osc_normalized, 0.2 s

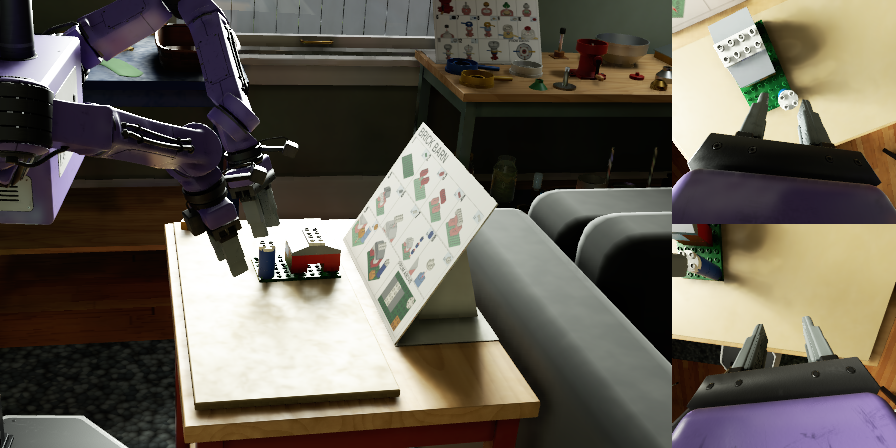R 426 -225 144, 31 14 -94, 41 -91 0, 50. L 486 -33 120, 31 -13 -94, -41 -91 0, 43. Base. Camera 444 -1608 837, 10 91 -41, 99 -8 7

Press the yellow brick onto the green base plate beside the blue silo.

[0.000, 0.000, 0.000, 0.000, 0.000, 0.000, -0.07, -0.178, 0.259, -0.012, 0.007, 0.010, -0.419, -0.10, 0.000, 0.000, 0.000]
